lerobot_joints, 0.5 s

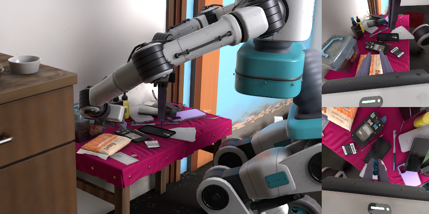R joints 65 28 -89 100 66 -83 -118, 410 -92 72, 0 0 -100, 19 -98 0, 13. L joints 67 37 -103 66 -27 47 -104, 509 77 80, -1 -82 -57, -100 1 0, 30. Torso joints 88. Base. Camera -95 1618 706, 27 -91 -32, -96 -29 2
{"right_j1.pos": 65.2, "right_j2.pos": 28.3, "right_j3.pos": -89.2, "right_j4.pos": 100.3, "right_j5.pos": 66.4, "right_j6.pos": -83.4, "right_j7.pos": -117.8, "right_grip.pos": 10, "left_j1.pos": 67.3, "left_j2.pos": 36.8, "left_j3.pos": -103.4, "left_j4.pos": 65.8, "left_j5.pos": -26.8, "left_j6.pos": 47.5, "left_j7.pos": -103.7, "left_grip.pos": 23, "t1.pos": 87.9, "forward.pos": 0.0, "left.pos": 0.0, "turn_left.pos": 0.0}

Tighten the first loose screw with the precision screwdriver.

{"right_j1.pos": 66.4, "right_j2.pos": 27.0, "right_j3.pos": -88.3, "right_j4.pos": 99.9, "right_j5.pos": 67.6, "right_j6.pos": -85.0, "right_j7.pos": -117.4, "right_grip.pos": 0, "left_j1.pos": 67.3, "left_j2.pos": 36.7, "left_j3.pos": -103.4, "left_j4.pos": 65.8, "left_j5.pos": -26.8, "left_j6.pos": 47.5, "left_j7.pos": -103.7, "left_grip.pos": 23, "t1.pos": 87.9, "forward.pos": 0.0, "left.pos": 0.0, "turn_left.pos": 0.0}
